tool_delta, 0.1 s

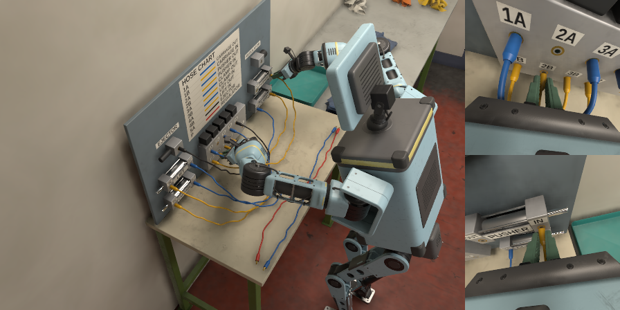R 139 1288 1761, -65 65 40, 53 1 85, 12. L -116 1407 1348, -62 64 45, 53 -8 84, 12. Base. Camera 1489, -4 72 69, 100 6 0

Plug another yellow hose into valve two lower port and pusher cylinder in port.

R509499511500501500488 L510500512500501500488 B500500500
